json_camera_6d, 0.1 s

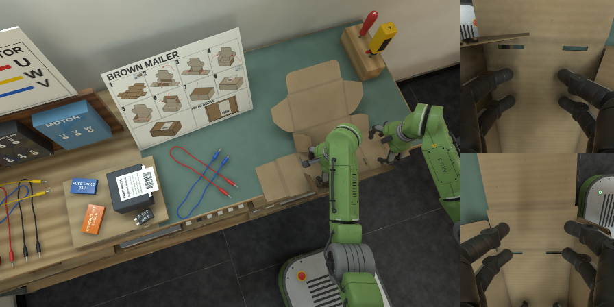R 495 -23 1099, -2 24 97, 28 93 -23, 62, tips 18 -39 147, 18 39 147, -18 39 147, -18 -40 147. L 298 44 1117, 0 30 95, -31 -91 29, 49, tips 19 30 146, 18 -35 145, -18 -35 145, -18 35 146. Base. Camera 1092, 0 -31 -95
{"right": {"position": [0.495, -0.023, 1.099], "rotation": [0.960, -0.265, 0.090, 0.279, 0.933, -0.229], "gripper": 0.062, "thumb": [0.018, -0.039, 0.147], "index": [0.018, 0.039, 0.147], "middle": [-0.018, 0.039, 0.147], "ring": [-0.018, -0.040, 0.147]}, "left": {"position": [0.298, 0.044, 1.117], "rotation": [-0.950, 0.297, -0.090, -0.311, -0.905, 0.290], "gripper": 0.049, "thumb": [0.019, 0.030, 0.146], "index": [0.018, -0.035, 0.145], "middle": [-0.018, -0.035, 0.145], "ring": [-0.018, 0.035, 0.146]}, "base": [0.000, 0.000, 0.000]}

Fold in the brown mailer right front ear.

{"right": {"position": [0.544, -0.024, 1.099], "rotation": [0.967, -0.243, 0.078, 0.254, 0.950, -0.181], "gripper": 0.062, "thumb": [0.018, -0.039, 0.147], "index": [0.018, 0.039, 0.148], "middle": [-0.018, 0.039, 0.147], "ring": [-0.018, -0.039, 0.146]}, "left": {"position": [0.298, 0.050, 1.130], "rotation": [-0.951, 0.295, -0.096, -0.310, -0.905, 0.292], "gripper": 0.035, "thumb": [0.019, 0.028, 0.145], "index": [0.018, -0.025, 0.145], "middle": [-0.018, -0.025, 0.145], "ring": [-0.018, 0.025, 0.145]}, "base": [0.000, 0.000, 0.000]}
